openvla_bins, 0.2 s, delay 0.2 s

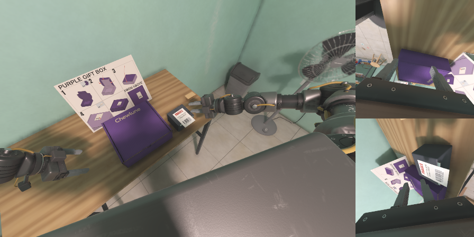R 77 -59 709, -79 0 61, 30 87 38, 30. L -390 172 542, 40 23 89, -61 -66 44, 84. Base. Camera 716, 0 -56 -83

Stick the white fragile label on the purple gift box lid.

140 160 134 151 114 127 70 128 128 128 128 128 128 194 128 128 128
